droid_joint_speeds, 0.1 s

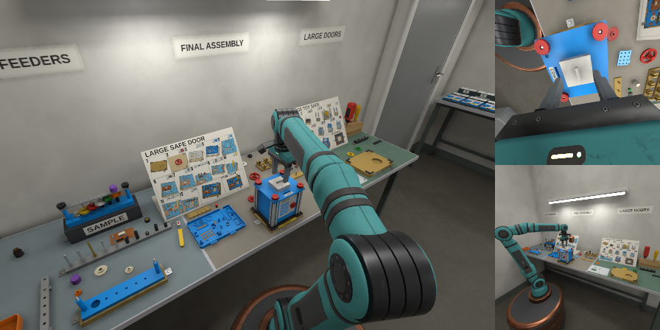R joints 39 -23 117 0 86 64, 346 -229 206, 0 0 -100, 98 -22 0, 56. Base. Camera -91 412 771, 57 -60 -56, -72 -69 1

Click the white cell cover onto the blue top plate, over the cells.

[-0.01, -0.09, -0.18, 0.00, 0.27, 0.01, 0.42, 0.000, 0.000, 0.00]
